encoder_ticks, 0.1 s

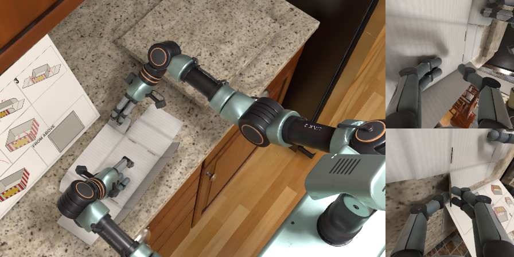R joints 48 0 45 39 -83 -99, 681 -87 952, 15 63 -76, -20 77 60, 1, tips 0 -8 146, 12 10 147, -12 10 147. L joints 25 -6 78 42 -96 103, 557 24 947, 4 -74 -68, 3 -68 74, 30, tips 0 24 145, 12 -23 147, -12 -23 147. Torso joints 788. Base. Camera 86 456 2425, 25 -39 -89, -77 -63 6
2591,2044,2565,2495,1098,917,1,0,-8,146,12,10,147,-12,10,147,2333,1984,2941,2530,959,3214,30,0,24,145,12,-23,147,-12,-23,147,788,0,0,2048

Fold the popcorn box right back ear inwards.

2483,2049,2739,2517,1131,885,0,0,-6,146,12,6,147,-12,5,147,2331,1989,2923,2540,969,3205,40,0,24,145,12,-33,148,-12,-34,148,787,0,0,2048
